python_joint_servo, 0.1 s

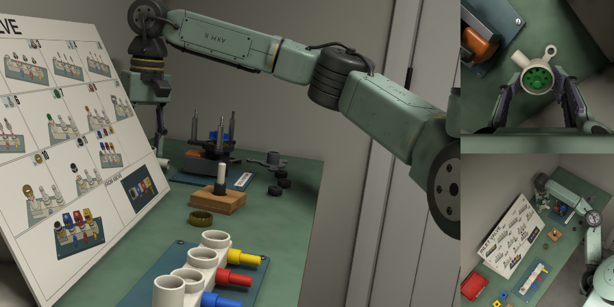R joints 64 103 -85 66 -80 100 -132, 767 -310 42, 0 0 -100, 70 71 0, 56. Torso joints 562. Base. Camera 410 593 261, 19 -96 -21, -97 -22 10
arm.servo_j([1.113, 1.804, -1.476, 1.151, -1.395, 1.749, -2.295])
arm.gripper.move(0.056)
torso.move(0.562)
base.move(0.000, 0.000, 0.000)

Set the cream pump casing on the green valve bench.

arm.gripper.move(0.071)
